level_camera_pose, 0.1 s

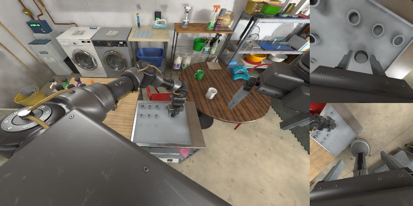R 266 230 138, 0 100 0, 87 0 -50, 110. L 147 711 417, 0 100 0, 99 0 17, 54. Base. Head 30 53. Camera 1588, 0 80 60, 100 0 0
R566557285500600500587500450110 L537678354500600500599500517054 B500500500 E500500

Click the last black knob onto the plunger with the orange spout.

L537678354500600500599500517027
